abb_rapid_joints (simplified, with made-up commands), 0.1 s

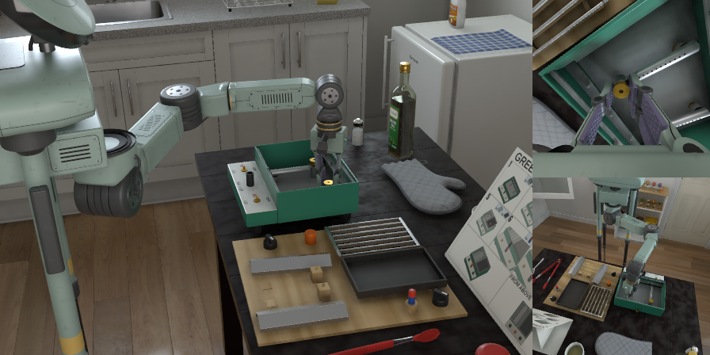R joints -59 96 88 79 84 93 106, 789 195 90, -1 0 -100, -80 60 0, 24. Torso joints 617. Base. Camera 150 -1312 939, 27 85 -45, 95 -31 -4
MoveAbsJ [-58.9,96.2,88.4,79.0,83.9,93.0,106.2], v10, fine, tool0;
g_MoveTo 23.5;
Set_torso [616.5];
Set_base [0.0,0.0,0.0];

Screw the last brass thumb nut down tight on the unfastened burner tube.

MoveAbsJ [-58.9,96.2,88.4,79.0,84.2,92.7,107.6], v20, fine, tool0;
g_MoveTo 0.3;
Set_base [-0.1,0.1,0.0];
